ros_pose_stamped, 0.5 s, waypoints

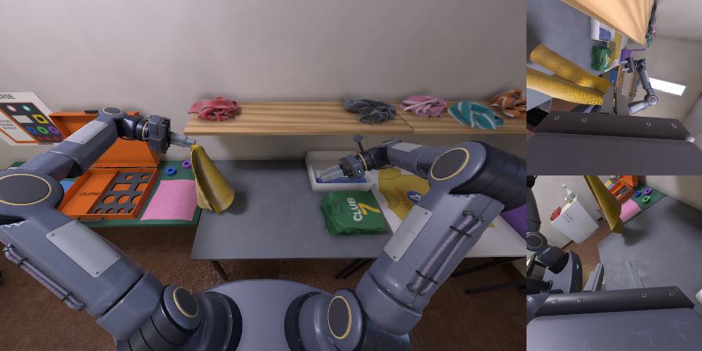R 483 -223 290, -5 88 -48, 88 -19 -43, 38. L 526 243 406, 0 -94 -35, 5 -35 93, 3. Base. Head 0 48. Camera 52 1 773, 67 0 -74, 0 -100 0
right_pose: {position: {x: 0.4831, y: -0.2232, z: 0.2899}, orientation: {x: -0.731, y: -0.453, z: -0.245, w: 0.448}}
right_gripper: {position: 0.0381}
left_pose: {position: {x: 0.5262, y: 0.2426, z: 0.4055}, orientation: {x: 0.822, y: 0.023, z: -0.014, w: 0.569}}
left_gripper: {position: 0.0033}
base: {forward: 0.0000, left: 0.0000, turn_left: 0.000}
head: {pan: 0.002, tilt: 0.837}

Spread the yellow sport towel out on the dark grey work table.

right_pose: {position: {x: 0.4928, y: -0.2512, z: 0.2555}, orientation: {x: -0.675, y: -0.585, z: -0.282, w: 0.350}}
right_gripper: {position: 0.0440}
left_pose: {position: {x: 0.5395, y: 0.2610, z: 0.4065}, orientation: {x: 0.846, y: 0.024, z: -0.014, w: 0.533}}
left_gripper: {position: 0.0000}
base: {forward: 0.0000, left: 0.0002, turn_left: 0.000}
head: {pan: 0.005, tilt: 0.836}
